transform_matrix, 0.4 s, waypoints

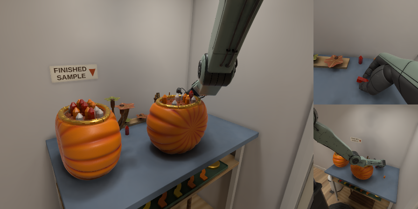R 582 -410 19, 21 40 -89, 88 -47 0, 6, tips 21 37 150, 21 72 151, 8 53 89, -13 48 80. Base. Camera -13 336 414, 64 -70 -31, -74 -68 2
matrix: 0.419 0.882 0.215 0.582 0.784 -0.471 0.404 -0.410 0.458 -0.001 -0.889 0.019; gripper: 0.006; thumb: 0.021 0.037 0.150; index: 0.021 0.072 0.151; middle: 0.008 0.053 0.089; ring: -0.013 0.048 0.080
base: 0.000 0.000 0.000

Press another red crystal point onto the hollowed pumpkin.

matrix: 0.419 0.882 0.215 0.583 0.785 -0.471 0.403 -0.410 0.457 0.000 -0.890 0.017; gripper: 0.000; thumb: 0.020 0.047 0.147; index: 0.022 0.064 0.148; middle: 0.008 0.053 0.085; ring: -0.013 0.048 0.075
